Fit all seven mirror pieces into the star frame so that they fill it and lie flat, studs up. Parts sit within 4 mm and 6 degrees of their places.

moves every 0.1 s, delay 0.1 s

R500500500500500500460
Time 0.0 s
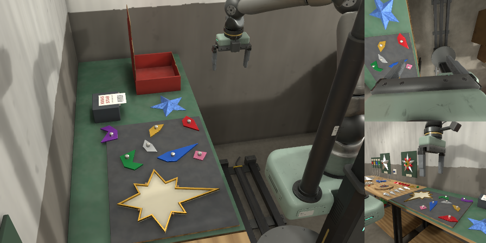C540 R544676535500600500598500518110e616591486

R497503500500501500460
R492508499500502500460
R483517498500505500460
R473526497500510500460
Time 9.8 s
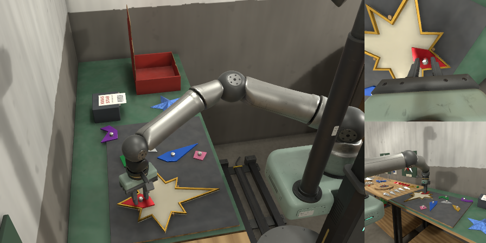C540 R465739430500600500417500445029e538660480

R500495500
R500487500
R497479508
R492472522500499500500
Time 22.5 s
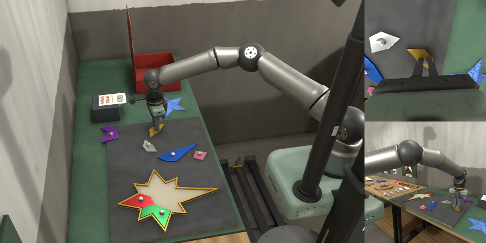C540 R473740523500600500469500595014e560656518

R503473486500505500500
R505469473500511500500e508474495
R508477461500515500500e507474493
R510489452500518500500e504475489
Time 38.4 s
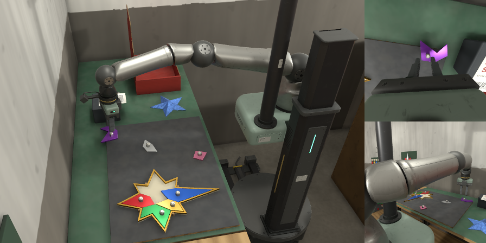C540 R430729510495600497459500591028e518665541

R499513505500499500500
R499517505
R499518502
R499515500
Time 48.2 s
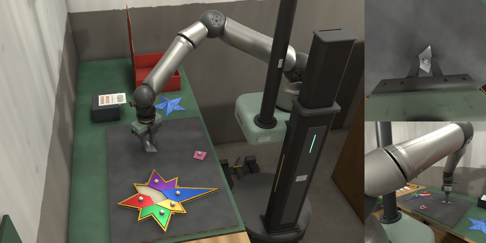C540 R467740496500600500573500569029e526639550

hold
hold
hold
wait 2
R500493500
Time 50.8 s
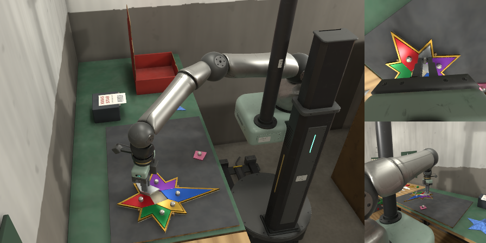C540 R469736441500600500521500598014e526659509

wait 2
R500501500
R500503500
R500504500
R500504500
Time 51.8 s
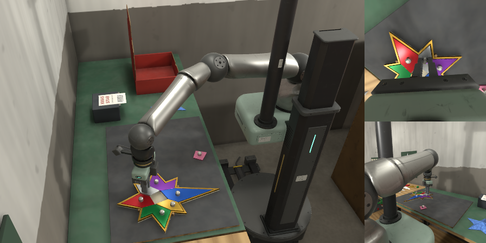C540 R469738441500600499520501598014e526660509

R500501499
hold
R500500499500500500515
hold
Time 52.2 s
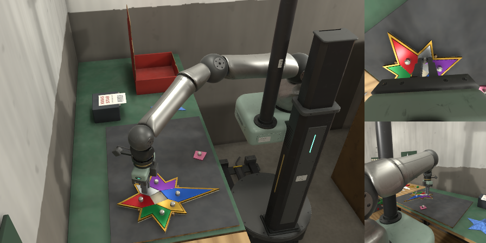C540 R469739441500600500521500598014e526661508

hold
R500500501
R500499501
R500492500
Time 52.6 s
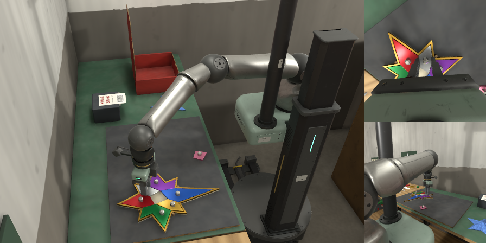C540 R469739441500600500521500598029e526661508

R502483501
R511475510500501500500
R521472520e501461533
R530478529500502500500e503457542
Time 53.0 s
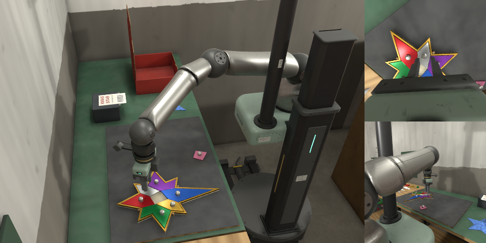C540 R471733443500600500521500598029e526654512

R537490533500502500500e506459543
R540497536500502500500e510462540
R540499536500503499500e513466536
R540500536500503499500e515469533
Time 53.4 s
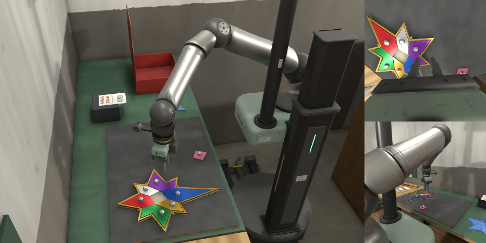C540 R486726457499600500524500597029e529636530

R539500536500502499500e517470530
R539500536500502499500e519472527
R537501533500502499500e519476523
R531503528e516481518
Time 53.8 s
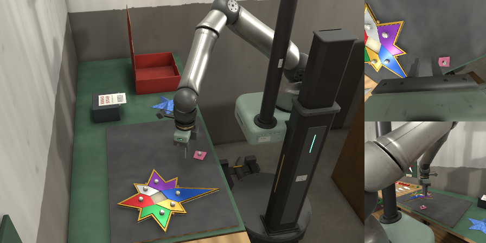C540 R504726473499600500528500596029e537622544

R523504522501501500500e512487512
R515505514e508493507
R510505508
R505504505500500499500
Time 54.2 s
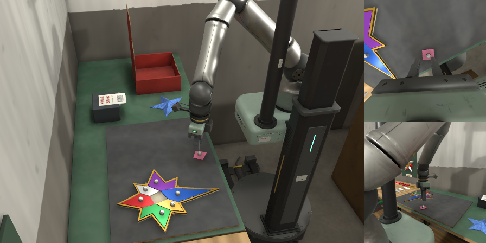C540 R514728483499600500529500596029e543615550

R503503503
hold
hold
hold
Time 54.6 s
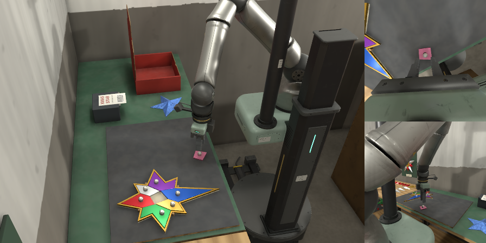C540 R516729484500600500529500596029e543615550

R499507500
R500514499
R500517499
R500517500
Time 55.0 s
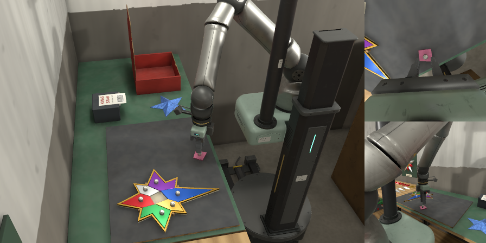C540 R516733484500600500529500596029e542617549

R500515501
R500511500
R500507500
R500504500
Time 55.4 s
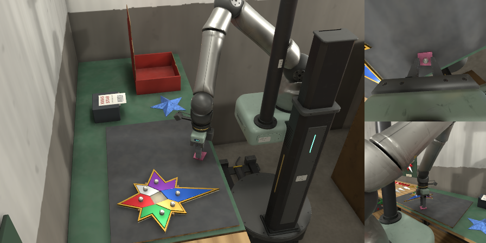C540 R516740484500600500529500596029e539620547

hold
hold
R500500500500500500471
hold
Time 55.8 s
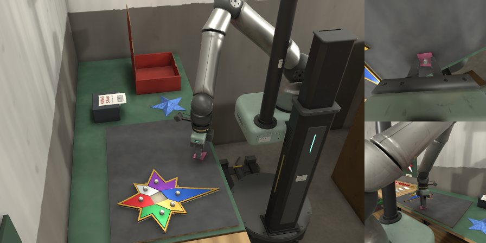C540 R516740484500600500529500596026e539620547

hold
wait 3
Re496504506
Re491511514
Re489516518
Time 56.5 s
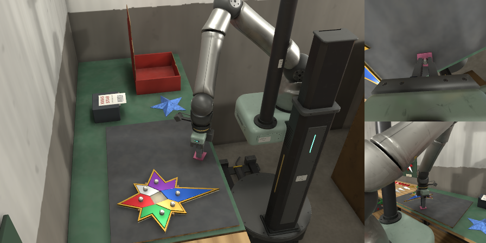C540 R516740484500600500529500596014e538621548

Re488519519
R500498500e490518518
R500491500e498506513
R498482497500501500500e504495506
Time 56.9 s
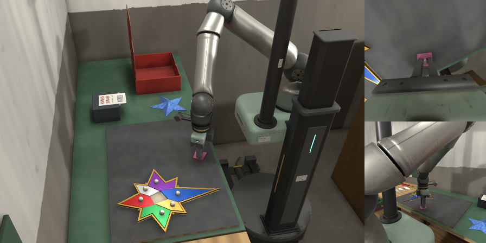C540 R516740484500600500529500596014e533629556

R492473488500505500500e505491497
R484471478500509500500e503494488
R477479467500513500500e495503475
R471490459500516500500e489512466
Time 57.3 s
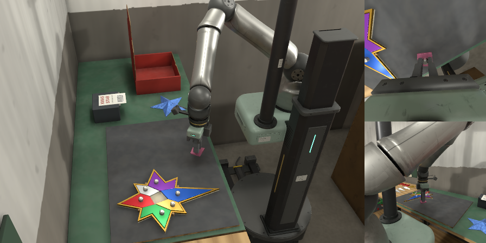C540 R512729479500600500536500593014e535626555

R469498456500518500500e488517460
R469500456500519501500e489519459
R469500456500520501500e491521458
R469501456500519501500e493524456
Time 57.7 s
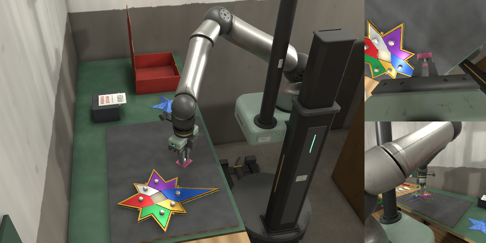C540 R499726460501600500560499580014e530633538

R469502456500517501500
R469505458499515501500
R474511465499512501500
R480516473500508501500
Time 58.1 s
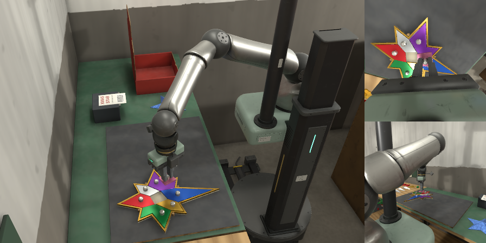C540 R485727441501600500579499561014e527646517

R488517484
R495516494
R498511500
R500508500
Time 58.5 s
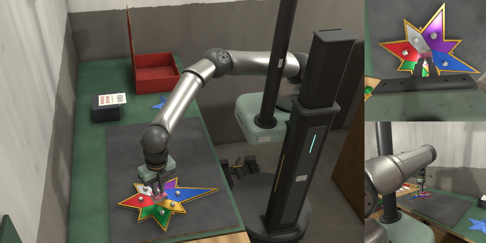C540 R479734433500600500583500555014e528655507

R500505500
R500503500
hold
hold
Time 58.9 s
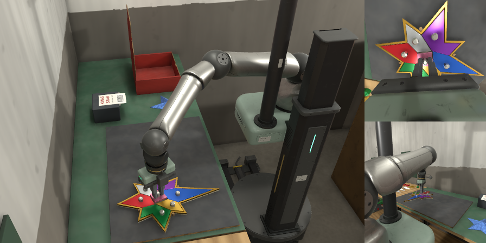C540 R479736433500600500583500555014e527656507

hold
R500501500
R500503500
R500504500
R500504500
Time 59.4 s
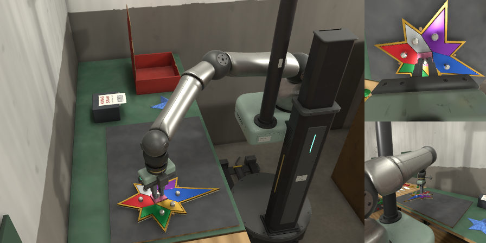C540 R479737433500600500583500555014e527657507

R500504500
R500504500
hold
hold
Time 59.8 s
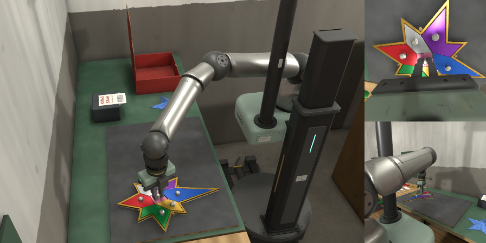C540 R479739433500600500583500555014e527658507

R500501500500500500514
hold
hold
hold
R500498500
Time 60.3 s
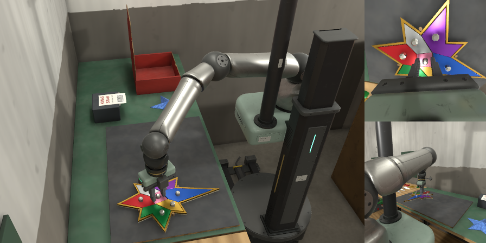C540 R479739433500600500583500555028e527658507

R500493500
R500486500e501495504
R501473501e502488505
R502463502e504481505
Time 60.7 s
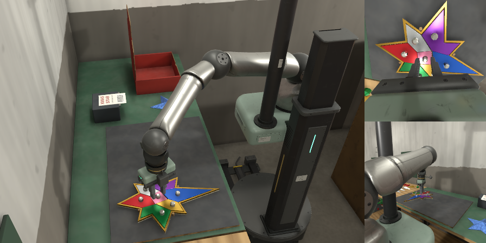C540 R480735433500600500583500555028e527656507

R505460504e505477508
R508464507e504477511
R509471508
R509479507
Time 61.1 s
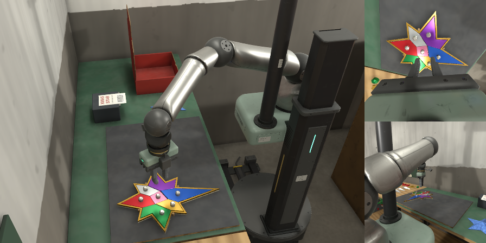C540 R482718436499600500583500555028e529647511

R507486505
R505492504
R503495503
R501497502
